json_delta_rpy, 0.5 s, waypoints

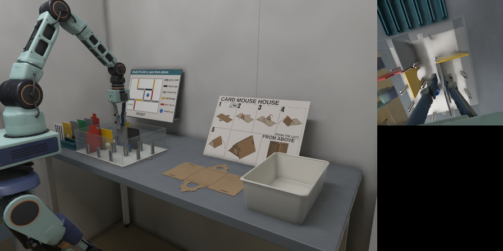R 479 23 124, 0 1 -100, 100 0 0, 19. Base. Camera -366 -1081 427, 77 60 -23, 61 -79 -2

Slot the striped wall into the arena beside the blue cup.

{"arm": {"position": {"x": -31.3, "y": 66.8, "z": 58.5}, "rotation": {"roll": 0.0, "pitch": 0.1, "yaw": 0.0}}, "base": {"forward": 0.1, "left": -0.1, "turn_left": 0.0}}
